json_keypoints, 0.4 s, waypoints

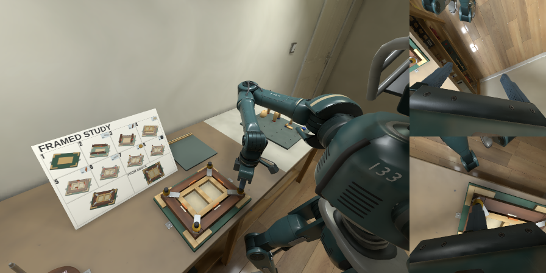R 291 -167 889, 0 0 -100, 34 94 0, 0. L 348 290 1056, 0 0 -100, 0 100 0, 110. Base. Camera 482 296 1432, -6 -82 -57, -100 3 6
{"right": {"points": [291.3, -166.8, 1009.0, 287.6, -176.4, 889.1, 294.3, -157.6, 889.0]}, "left": {"points": [348.4, 289.9, 1176.2, 348.4, 354.8, 1056.1, 348.4, 224.8, 1056.2]}, "base": [0.0, 0.0, 0.000]}

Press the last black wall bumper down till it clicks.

{"right": {"points": [291.7, -166.6, 994.4, 288.0, -176.4, 874.4, 294.5, -157.4, 874.3]}, "left": {"points": [348.7, 289.7, 1176.6, 348.7, 354.7, 1056.6, 348.7, 224.7, 1056.6]}, "base": [0.2, 0.3, 0.000]}
